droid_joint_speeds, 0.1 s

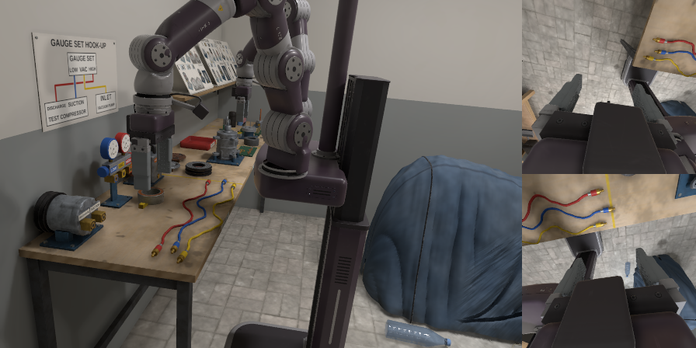R joints 38 1 1 132 0 46 -38, 268 -349 1099, 0 0 -100, 0 -100 0, 94. L joints 48 18 -4 113 0 53 -48, 299 456 1107, 0 0 -100, 0 -100 0, 94. Torso joints 748. Base. Camera 27 1092 1347, 9 -94 -32, -99 -13 8

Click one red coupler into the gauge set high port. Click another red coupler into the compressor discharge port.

[-0.01, 0.03, -0.06, 0.04, 0.00, 0.00, 0.01, 0.00, 0.01, -0.02, 0.05, -0.02, 0.00, 0.00, -0.02, 0.00, -0.087, 0.000, 0.000, 0.00]
